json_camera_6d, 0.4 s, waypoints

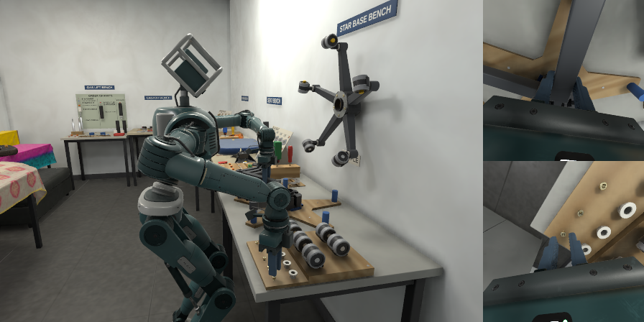R 91 291 773, 1 97 23, 48 -21 85, 20. L 115 87 1317, 1 98 22, 41 -20 89, 33. Base. Camera 500, 0 -97 -23
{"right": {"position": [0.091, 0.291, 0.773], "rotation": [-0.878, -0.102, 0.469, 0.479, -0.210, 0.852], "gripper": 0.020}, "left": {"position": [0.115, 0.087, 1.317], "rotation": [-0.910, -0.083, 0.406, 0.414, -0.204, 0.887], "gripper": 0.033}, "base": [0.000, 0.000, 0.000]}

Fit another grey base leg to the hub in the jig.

{"right": {"position": [0.091, 0.290, 0.773], "rotation": [-0.878, -0.102, 0.468, 0.479, -0.210, 0.852], "gripper": 0.020}, "left": {"position": [0.116, 0.097, 1.318], "rotation": [-0.910, -0.081, 0.406, 0.414, -0.206, 0.887], "gripper": 0.001}, "base": [0.000, 0.000, 0.000]}
